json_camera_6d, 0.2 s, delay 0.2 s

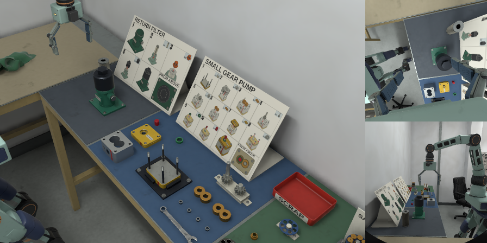R -426 -289 1553, -2 77 64, 72 -43 54, 138. Base. Camera 1080, 0 -76 -65
{"arm": {"position": [-0.426, -0.289, 1.553], "rotation": [-0.695, -0.472, 0.543, 0.719, -0.432, 0.544], "gripper": 0.138}, "base": [0.000, 0.000, 0.000]}

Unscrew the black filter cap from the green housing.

{"arm": {"position": [-0.380, -0.273, 1.576], "rotation": [-0.154, -0.637, 0.756, 0.988, -0.089, 0.126], "gripper": 0.138}, "base": [0.000, 0.000, 0.000]}
